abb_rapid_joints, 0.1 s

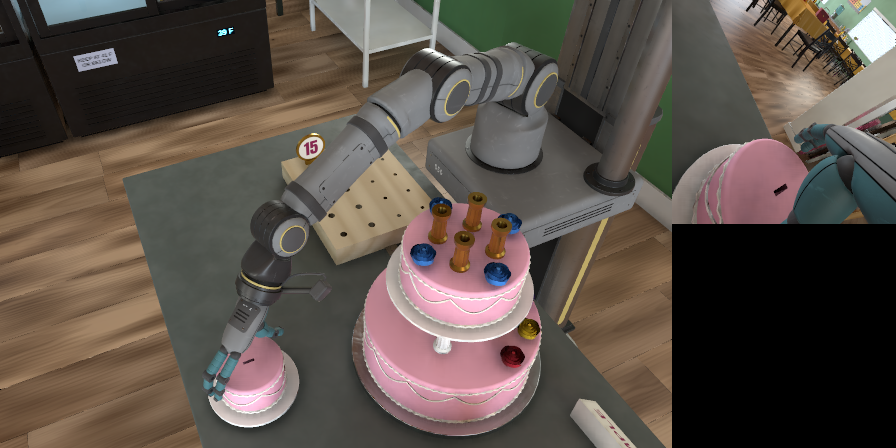R joints -18 62 -1 51 13 30 -19, 668 225 830, 0 0 -100, 89 46 0, 81, tips 13 -27 93, 18 105 94, 3 105 95. Torso joints 500. Base. Camera 733 697 1571, -29 -65 -70, -91 42 -2
MoveAbsJ [-17.8,62.4,-0.7,51.5,13.4,30.2,-19.2], vmax, fine, tool0;
g_MoveTo 80.6;
Set_thumb [12.9,-27.2,93.2];
Set_index [17.5,105.2,93.5];
Set_middle [3.4,105.3,95.1];
Set_torso [500.3];
Set_base [0.0,0.0,0.0];

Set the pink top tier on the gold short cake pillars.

MoveAbsJ [-17.6,63.2,-0.4,51.6,13.5,29.2,-19.5], vmax, fine, tool0;
Set_thumb [12.9,-26.2,93.2];
Set_index [17.5,106.2,93.5];
Set_middle [3.4,106.3,95.1];
